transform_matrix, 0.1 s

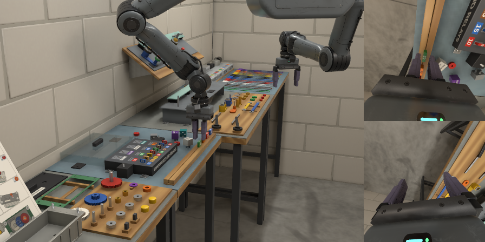R 504 -218 175, 0 0 -100, 0 100 0, 94. L 174 279 62, -1 0 -100, 52 85 0, 22. Base. Camera -1393 677 610, 94 -20 -29, -21 -98 0
right matrix: -1.000 0.000 0.000 0.504 0.000 1.000 0.000 -0.218 0.000 0.000 -1.000 0.175; gripper: 0.094
left matrix: -0.854 0.520 -0.008 0.174 0.520 0.854 0.004 0.279 0.009 0.000 -1.000 0.062; gripper: 0.022
base: 0.000 0.000 0.000

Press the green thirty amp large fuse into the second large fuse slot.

left matrix: -0.855 0.519 -0.008 0.175 0.519 0.855 0.004 0.279 0.009 0.000 -1.000 0.049
